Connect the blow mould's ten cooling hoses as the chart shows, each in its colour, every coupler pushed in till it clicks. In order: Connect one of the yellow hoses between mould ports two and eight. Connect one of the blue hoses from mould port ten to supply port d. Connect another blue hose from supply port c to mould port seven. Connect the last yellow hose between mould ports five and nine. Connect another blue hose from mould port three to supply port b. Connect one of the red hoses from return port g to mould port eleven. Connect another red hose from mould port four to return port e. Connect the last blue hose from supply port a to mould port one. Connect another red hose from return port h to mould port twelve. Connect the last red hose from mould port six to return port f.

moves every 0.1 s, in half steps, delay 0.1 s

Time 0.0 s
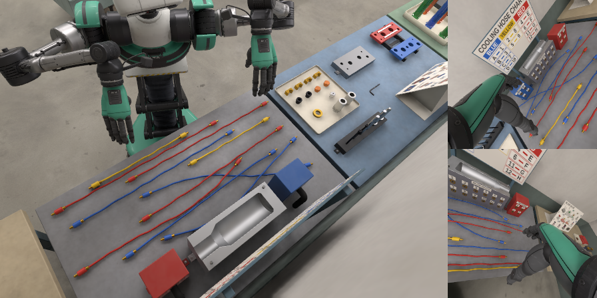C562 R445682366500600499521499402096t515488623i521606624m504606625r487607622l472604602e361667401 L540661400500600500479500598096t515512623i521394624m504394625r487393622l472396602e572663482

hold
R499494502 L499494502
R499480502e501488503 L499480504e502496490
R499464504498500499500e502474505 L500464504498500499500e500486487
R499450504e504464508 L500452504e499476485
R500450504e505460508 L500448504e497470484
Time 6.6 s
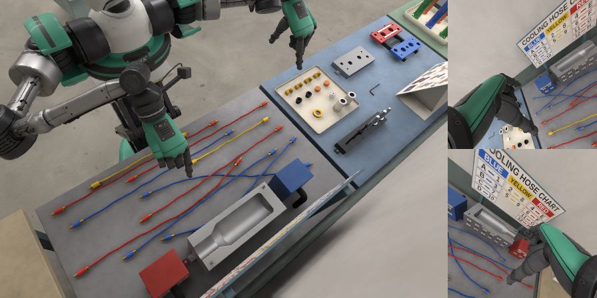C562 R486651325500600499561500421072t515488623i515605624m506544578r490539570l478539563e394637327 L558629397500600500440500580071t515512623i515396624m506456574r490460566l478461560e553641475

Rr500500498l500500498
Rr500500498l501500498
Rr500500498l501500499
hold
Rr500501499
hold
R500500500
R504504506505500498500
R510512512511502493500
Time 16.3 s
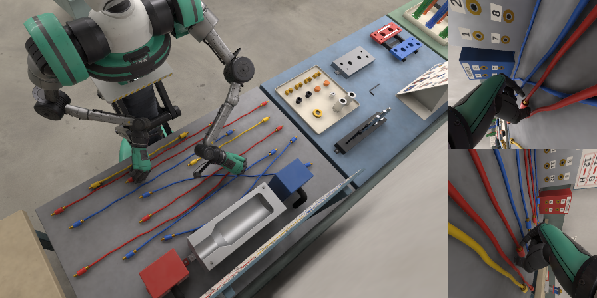C562 R437761350446574460559500420013t514527625i515567625m506544574r490540566l479539559e364717403 L543761369540576551421500561014t515473624i516433625m506457575r490460566l478461559e534689433

hold
Rt501504500i500499501 Lt500497500i500502500
Rt501506500i500497501 Lt500494500i500505500
R499500502i500496500 L500498500
Rt501506500i501493500 Lt500495500i500505500
Rt501505500i501492500 Lt500496500i500505500
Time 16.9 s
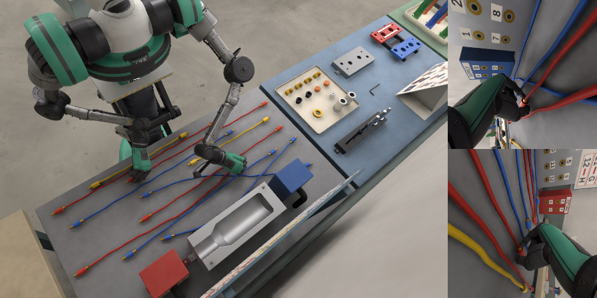C562 R437761350446574460559500420008t515531625i515564626m506543574r490540566l479539559e364717403 L543761369540576551421500561007t515468625i516437626m506457575r490460566l478461559e534689433

R498502499t501505500 Lt500499500i500501500
R498502499502500501500t501506498i501493497 Lt501493498i501507498m500500499r500500499
Rt501513496i502487495m500500497r500500497l500501498 Lt501486495i502513495m500500497r500500497l501499498
Rt502519493i504481492l501500497 Lt502482493i503517493
Ri503482493m500500497r500500497l501501497 Lm500500497r500500497l501499497
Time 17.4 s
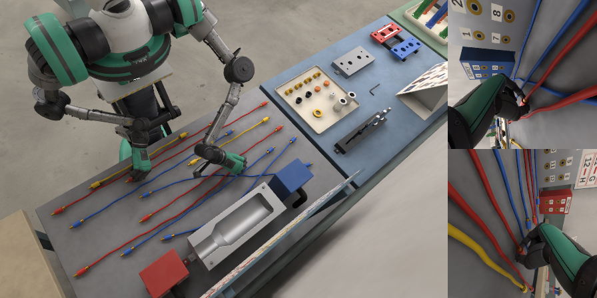C562 R437760350446574460560500420004t515534625i515561626m506544573r490540564l478539558e364717403 L544761369540576551421500561004t515466624i516439625m506457573r490460564l479461558e534689433

R494496498t502519493i503481493m500500497r500500497l501501498 L506494507500502500500t501483494i502517494m500500497r500500497
R489488494m500500497r500500497l501500498 L516484514500504500500m500500497l500500498e522484517
R478480485t501514495i502485495m500500497r500500497l500500498 L536480530500508500500m500500497r500500497l500500498e536476537
R464480476t501508497i502490497m500500497r500500497l500500498 L555482546500512500500e545472557
R455488471t501508498m500500497l500500498e456478480 L573488561501514498500i503518494m500500497r500500497l500499498e549470576
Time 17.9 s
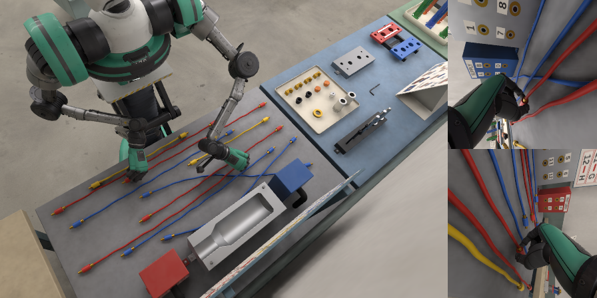C562 R434758348446575461560500420004t515534624i515561626m506544568r490540560l479540555e362716402 L549758374542576549424500565003t515466624i515439625m506456568r491460560l479460555e538686437

R449496466m500500497r500501498l500501498 L583494569501516498500e547468586
R447500464m500500497r500501498l500501498 L586500572501518498500m500500497r499499497l500499498e539466591
R447500464 L586502572503518499500e531466590
R454504470 L573506563503516499500m500500497l500499498e520472573
R463514478t501510497i501491497m500501499r499502499 L557514549501512498500e512480554
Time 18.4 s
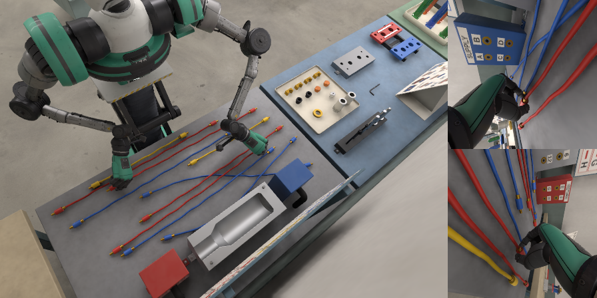C562 R421757339446575461559500420005t515533625i516561626m506544564r490541557l478541552e350709397 L570757392550575544435500576003t515466624i515439625m506456565r490459557l478459552e549677459

R478516483 L538514531m500499498r500498499e505490532
R486516491 L523514517500504500500
R493510495 L508510507
hold
Rt501511497i501489497 L500500500
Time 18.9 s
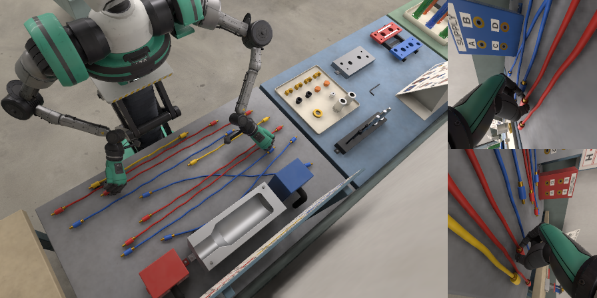C562 R416760336446575461559500420005t515533624i516561625m506545563r490542557l478541552e346706396 L578760398553574541439500579004t515466624i515439625m507455563r490457556l478458551e550675467

Ri501490497l500501499
Rt501510498i501491498
Rt501511497i502489497
Rt501507498i501493498 Lt501490497i502511496
Rt500501499i500499499 Lt500498500i500502500
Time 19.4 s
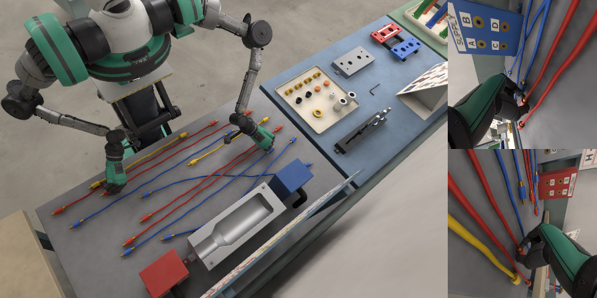C562 R416760336446574460559500420005t515533625i515561626m506545563r490543556l478542551e346706396 L578760398553574541439500579004t515466624i515439625m507455563r490457556l478458551e550675467

Rt500499500i500501500 Lt500501500i500499500
Rt500499500i500502500 Lt500501500i500499500
Rt500498500i500502500 Lt500502500i500498500
Rt500498500i499503500 L500500500t500502500i500498500
Rt500494500i499506500m500499503r500499502l501498502 Lt500505500i500496500m500501503r500501502l500501502
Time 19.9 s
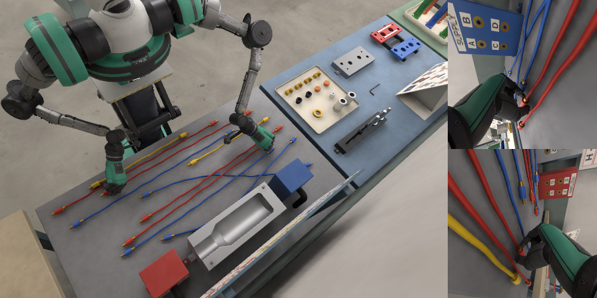C562 R416760336446574461559500420008t515531625i515563625m506545563r490543556l478542551e346706396 L578760398553574541439500579008t515469624i515436626m506455563r490457556l478458551e550675467

Ri500507500m500498504r501497504l500499503 Lm500501504r500501504l500501503
Ri500506500m500497505r500498506l500499504 Lm500503506r500503505l501502506
Ri500504500m500500506r500500504l500499502 Lm500500507r500501506l500501504
Rr500500503l501498504e498496489 Lt500501500m500499505r500500504l500500503
Rt501500500i500501500m500501504r500500502e493488457 Lm500499503r500499503l500500502
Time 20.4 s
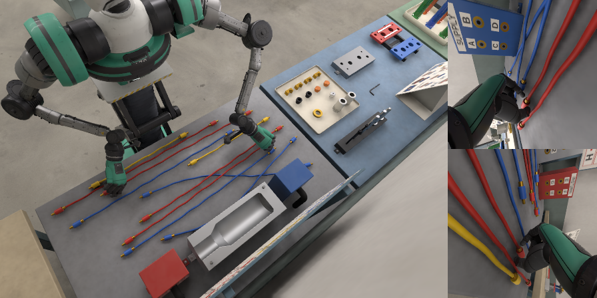C562 R416761336446575461559500420016t514525625i515570625m507543570r490541562l478540555e346707396 L578760398553574541439500579013t515473624i515432626m507457570r490460562l478460556e550675467

Rt501501500i500501500m500500504r500500504l501499504e490480430 Lm500500502r500500502
Rt501504499i501498500r500500503e493476421 Lm500500502r500500502
Rt501509498i501492499m500501500r500500501l500501501e498476425 Lm500500502l500500501
Rt502514496i502487497m500500497r500500497l501501498e503474429 Lr500501501
Rt502516496i502484496e505474434
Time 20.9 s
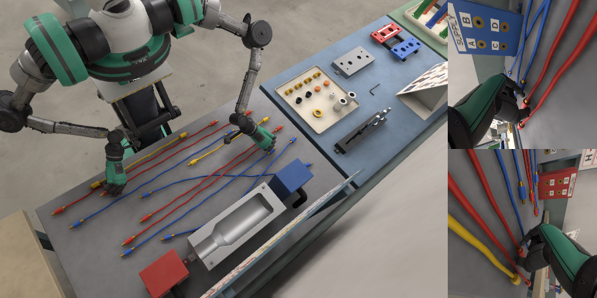C562 R417760336446574460560500420010t515531623i515568625m507544573r490540566l479539559e345702380 L578760398553574541439500579014t515473624i515432626m507457573r490459565l478460558e550675467

R498496499t501510497i501490497m500500497r500500497l501500497e505478453 L500494500l501501501
R498486499t499499501i499500501m500500497r500500497e501486475 L500486500
R507472505t499494501i499505501m500500497l500500498 L500470504
R520460510m500500498r500501498l500501499 L499460508
R542456518500502500500t500496501i500501500m500500501r500501501l500500501 L498456516
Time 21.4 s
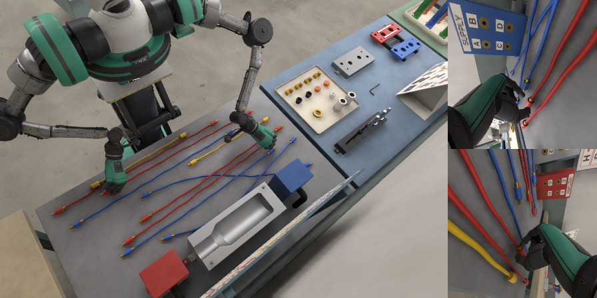C562 R417757336446575460560500420008t515532623i515566625m507543569r490540561l479540555e345697370 L578756398553574541439500579014t515473624i515432626m507457574r490460566l479461560e550673468

R564462528t500495501i500500501m499500505r500500505l500499504 L499462525
R585468536l500499504 L498468533500502500500
R594472539500502500500m500500504r500499503 L499474536
R599478543t500499500r500500501l500500501 L499480538
R600486546i500500499r500500501l500500501 L499486538
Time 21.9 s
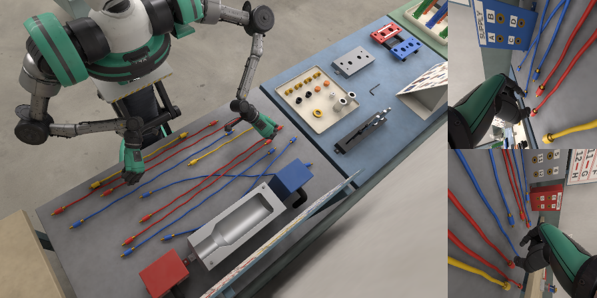C562 R437748345446575462558500419014t515526624i515567626m506543573r490540565l479539559e361711374 L577747406553575540440501580014t515473624i515432626m507457574r490460566l479461560e551668478

R601492544 L498490540
R599494543500502500500 L498496540500502500500
R599496543 L498498540
R601496544500502500500 L498498540
R601498544 L499498538501502498500
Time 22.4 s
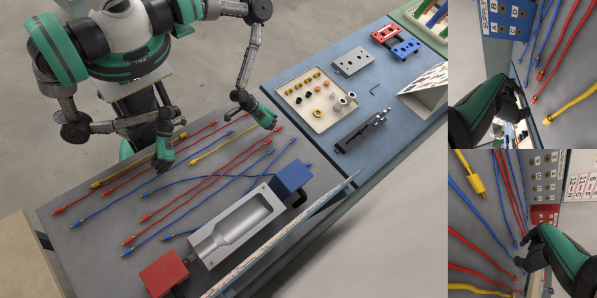C562 R463746357445574462557501418014t515526624i516567625m507543574r490540566l479539560e389721381 L576746416554575539440501580014t515473624i515432626m507457574r490460566l479461560e550664488

R599498543 L497500537
R592504540501500498500e593486515 L498504535
R584512538e586478498 L498512533
R572522531501502498500e574474491 L500520530
R561528525e565474492 L498528523
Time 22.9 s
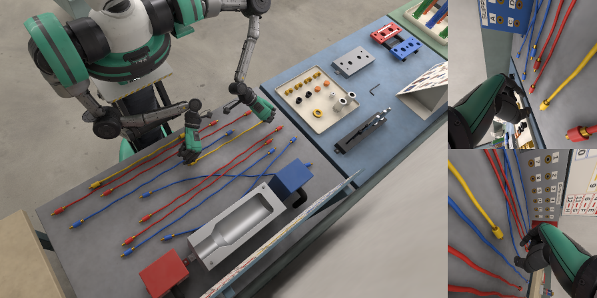C562 R487747368444574463556501417014t515526624i516567625m507543574r490540566l479539560e415719387 L576747425555574539441501581014t515473624i515432626m507457574r490460566l479461560e547662495

R546526519e547478494 L499526519
R531520514e531484497 L500518513
R516510508501500498500e515490499 L498508506
hold
hold
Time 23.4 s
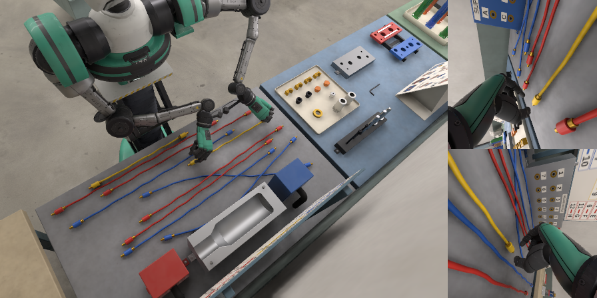C562 R497752372444574463556500417014t515526624i516567625m507543574r490540566l479539560e428713386 L576752429555574539441501581014t515473624i515432626m507457574r490460566l479461560e547662496

hold
L500500500
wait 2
L500498500500502500500e494506511
Le491512514
hold
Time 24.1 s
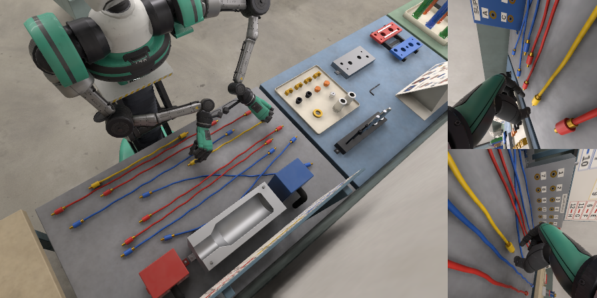C562 R496752372444575463556500417014t515526624i516567625m507543574r490540566l479539560e427713386 L576752429555574539441501581014t515473624i515432626m507457574r490460566l479461560e546663497

L502498501500500500500e492512510
Le489518513
hold
Le490516509
L501498498
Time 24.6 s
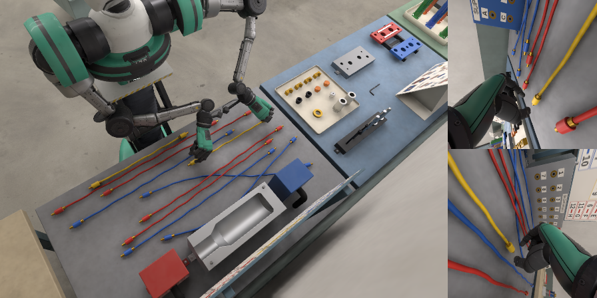C562 R496752372444575463556501417014t515526624i516567625m507543574r490540566l479539560e427713386 L576752429554574539442500581014t515473624i515432626m507457574r490460566l479461560e544666500

Le489516513
L501496496e487520512
Le484522513
Le484522513
R500500500 Le481524516
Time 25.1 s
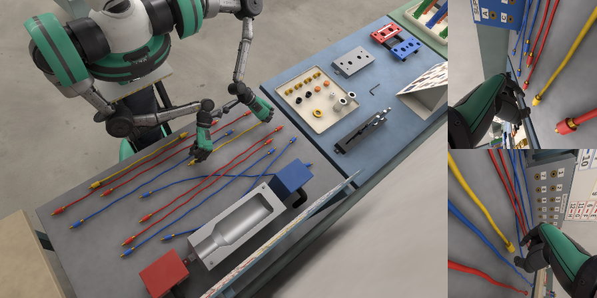C562 R496752372444575463556500417014t515526624i516567625m507543574r490540566l479539560e427713386 L576752429554574539441500581014t515474624i515432626m507457574r490460566l479461560e541670503

L498500499e477530517
Le472534517
Le465542519
L501500498e458548521
L501498498e450554520
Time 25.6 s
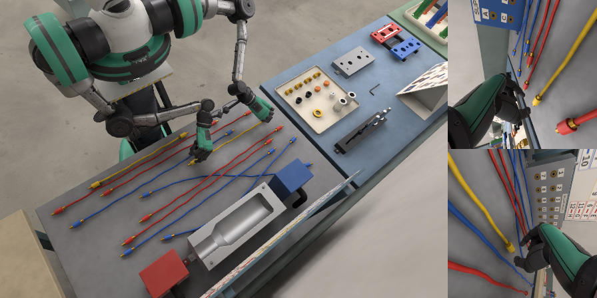C562 R496752372444575463556500417014t515526624i516567625m507543574r490540566l479539560e427713386 L575752429554575539441500581014t515474624i515432626m507457574r490460566l479461560e534679507

Le440560518
L502498501e433564514
L502498501e427566507
Le423566499
L500498500499500497500e420564492
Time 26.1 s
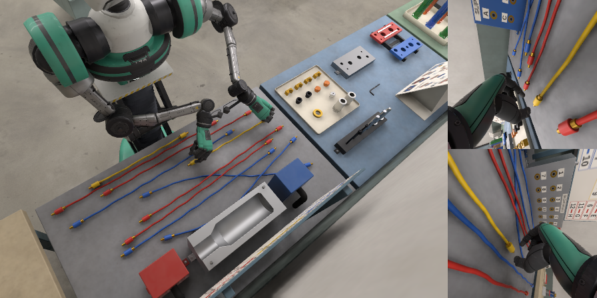C562 R496752372444575463556501417014t515526624i516567625m507543574r490540566l479539560e427713386 L576752429554575539441500581014t515474624i515432626m507457574r490460566l479461560e519694511

Le416560484
L499498502e432546481
L499500502e464524489
hold
hold
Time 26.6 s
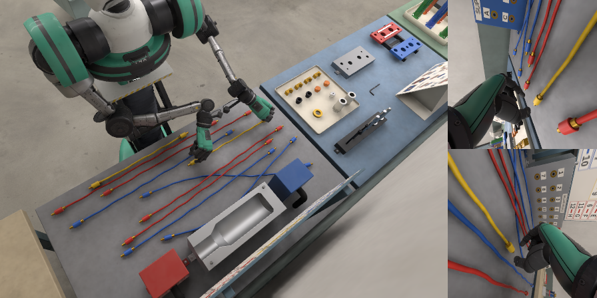C562 R496752372444575463556500417014t515526624i516567625m507543574r490540566l479539560e427713386 L575752429554575539441500581014t515474624i515432626m507457574r490460566l479461560e502707507

hold
R503506499500498500500 L498510499
R504514500500494500500e502496490 L496520499
R507522498498494499500e503494486 L494528498503500499500
R505524498498494499500e502494488 L494530498
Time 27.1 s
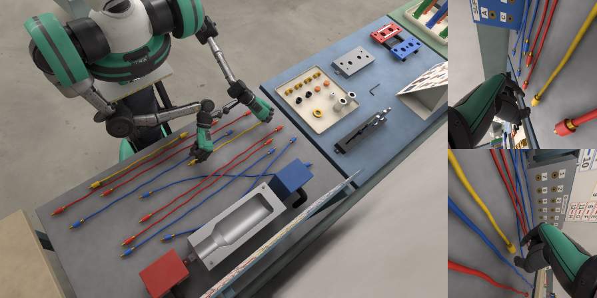C562 R497754372445574462557500418014t515526624i516567625m507543574r490540566l479539560e428713386 L575754429554574539441500581014t515474624i515432626m507457574r490460566l479461560e501708507

R504524500e503496492 L496528499
R502520501e503496492 L498524499
R500518500e503496492 L500518500
R500512500e503496492 L500512500
R500506500 L500506500
